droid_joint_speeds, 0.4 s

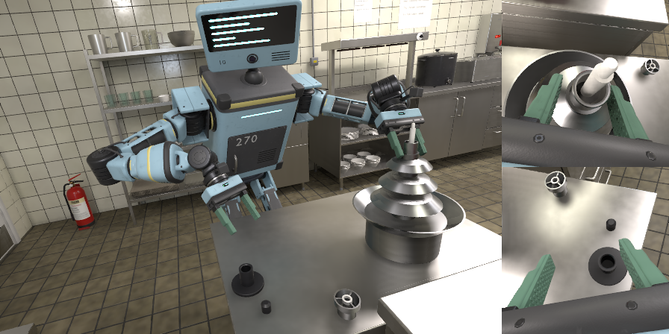R joints 86 67 -65 130 -134 60 47, 522 -249 178, 66 24 -72, 34 -94 1, 76. L joints 97 42 -49 105 -124 81 31, 637 206 299, 65 -24 -72, -33 -94 1, 53. Torso joints 378. Base. Camera 1120 -456 568, -87 35 -35, 41 91 -10

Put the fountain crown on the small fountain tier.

[-0.01, -0.08, -0.01, -0.07, -0.04, 0.00, -0.02, 0.31, -0.03, 0.07, 0.03, 0.10, 0.03, 0.02, 0.03, 0.41, 0.000, 0.000, 0.000, 0.000]
